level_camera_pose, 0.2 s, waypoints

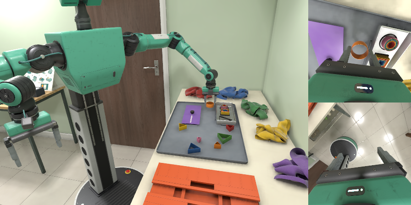R -390 359 499, 0 100 0, -69 0 -73, 110. L 366 579 1278, 0 100 -1, 96 0 -27, 54. Base. Camera 640, -3 39 92, 100 7 0
R402590375500600500431500427110 L591645569500600499596500473054 B500500500

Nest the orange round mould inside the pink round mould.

L596640569500600499596500473052 B500500499
